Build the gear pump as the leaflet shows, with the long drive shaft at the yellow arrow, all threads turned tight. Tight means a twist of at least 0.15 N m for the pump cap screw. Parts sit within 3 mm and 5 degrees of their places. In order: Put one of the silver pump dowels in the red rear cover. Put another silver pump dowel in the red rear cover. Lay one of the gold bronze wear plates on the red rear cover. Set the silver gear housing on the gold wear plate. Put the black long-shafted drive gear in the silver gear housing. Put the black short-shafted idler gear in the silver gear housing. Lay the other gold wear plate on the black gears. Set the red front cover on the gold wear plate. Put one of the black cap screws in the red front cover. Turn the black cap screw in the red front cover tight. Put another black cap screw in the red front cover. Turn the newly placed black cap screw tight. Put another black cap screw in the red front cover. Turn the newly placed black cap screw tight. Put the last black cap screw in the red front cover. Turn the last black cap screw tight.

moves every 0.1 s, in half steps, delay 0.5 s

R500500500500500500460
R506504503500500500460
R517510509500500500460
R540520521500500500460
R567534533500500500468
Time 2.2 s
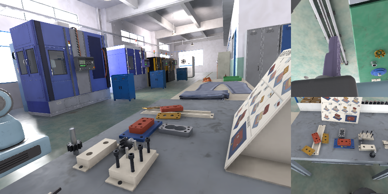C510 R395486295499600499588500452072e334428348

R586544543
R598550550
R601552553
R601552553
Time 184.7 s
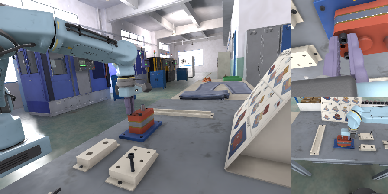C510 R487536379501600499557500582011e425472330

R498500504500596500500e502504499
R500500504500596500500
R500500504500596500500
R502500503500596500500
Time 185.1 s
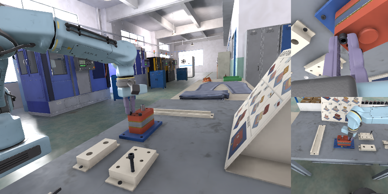C510 R487536380501600499591500541011e425473330

R504500502500598500500e504506500
R504500502500598500500
R505500502500600500500
R505500502500600500500
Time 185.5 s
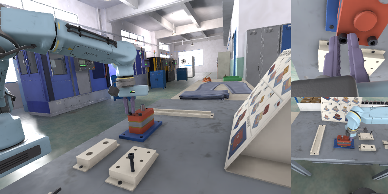C510 R487536381501600499596499471011e425473330

R507500501500600500500e505508502
R506500499500600500500
R506500499500600500500
R505500497500598500500e504506500
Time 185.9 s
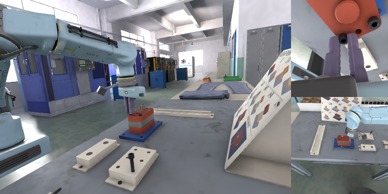C510 R487536382501600500550500414010e426474330

R507500496500598500500
R506500494500598500500
R506502494500600500500e502506499
R503502494500600500500e502510496
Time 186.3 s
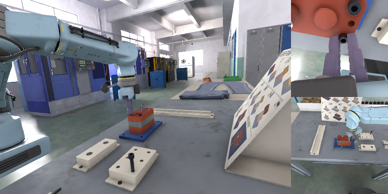C510 R488536382501600500477500403010e427475330

R502502492500598500500
R502502492500598500500
R501502493500600500500e500508496
R501502493500600500500
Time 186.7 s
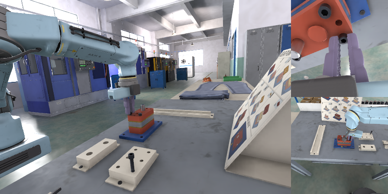C510 R489536381501600500417501444011e427476330

R498502492500600500500
R496502493500598500500e502508495
R497502495500586500500e501510493
R497502495500566500500
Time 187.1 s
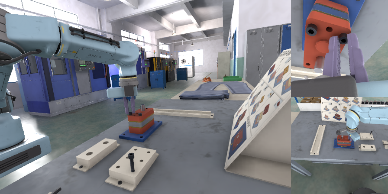C510 R489536381501600500401501515011e427477329

R498502497500538500500
hold
hold
R499502498500498500510
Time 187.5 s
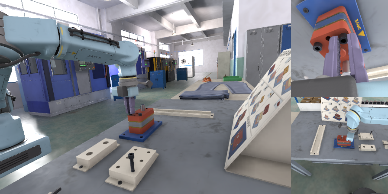C510 R489536380501600500435501576011e427478328

R499502498500498500506
hold
hold
R500500500500496500500
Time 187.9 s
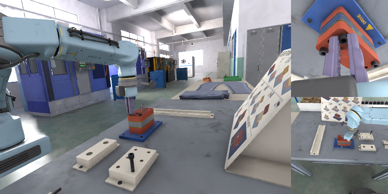C510 R489536379501600499449501586011e427479328

R503498498500474500500
R505496497500448500500
R504494500500426500500e499476514
R505494504500412500500
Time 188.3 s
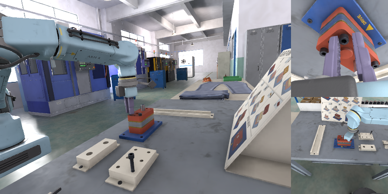C510 R489536379501600500449501586017e427479328

R504494507498406501500
R502496508498402501500
R499498507500402500500
R498500505500400500500
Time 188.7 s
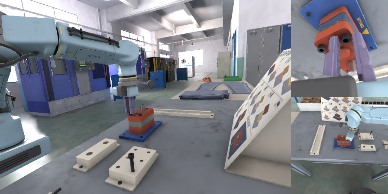C510 R489535379501600500422501562017e427476329

R498500505500400500500e504502502
R498500508500402500500
R497500506500402500500
R494500506500402500500
